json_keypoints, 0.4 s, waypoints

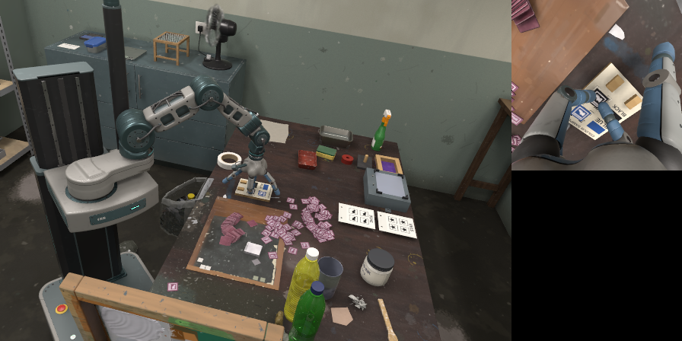R 158 607 26, 0 0 -100, -66 75 0, 13, tips 0 -15 157, 116 0 145, 0 16 157, -112 0 147. Camera 1109 -253 1006, -61 56 -57, 61 78 12
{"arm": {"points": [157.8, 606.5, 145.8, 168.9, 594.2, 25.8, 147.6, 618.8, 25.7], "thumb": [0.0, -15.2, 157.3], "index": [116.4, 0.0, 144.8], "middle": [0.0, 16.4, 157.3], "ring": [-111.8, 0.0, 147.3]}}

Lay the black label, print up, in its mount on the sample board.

{"arm": {"points": [157.7, 606.5, 145.7, 171.2, 591.6, 25.7, 145.3, 621.4, 25.6], "thumb": [0.0, -18.8, 157.3], "index": [123.3, 0.0, 138.6], "middle": [0.0, 18.8, 157.2], "ring": [-124.4, 0.0, 137.6]}}
